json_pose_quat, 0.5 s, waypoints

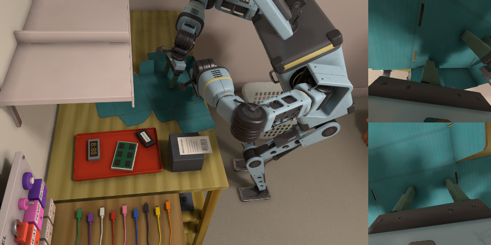R 580 -58 17, 27 7 -96, 26 -97 0, 80. L 471 42 28, 1 -37 -93, 27 -89 36, 0. Base. Camera 690 1018 936, -13 -66 -74, -99 9 9
{"right": {"position": [0.580, -0.058, 0.017], "rotation": [0.018, -0.982, -0.128, -0.139], "gripper": 0.080}, "left": {"position": [0.471, 0.042, 0.028], "rotation": [0.187, 0.973, 0.135, -0.018], "gripper": 0.000}, "base": [0.000, 0.000, 0.000]}

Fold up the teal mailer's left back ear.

{"right": {"position": [0.579, -0.056, 0.004], "rotation": [0.017, -0.982, -0.129, -0.134]}, "left": {"position": [0.506, 0.112, 0.093], "rotation": [0.144, 0.981, 0.131, -0.011], "gripper": 0.040}}
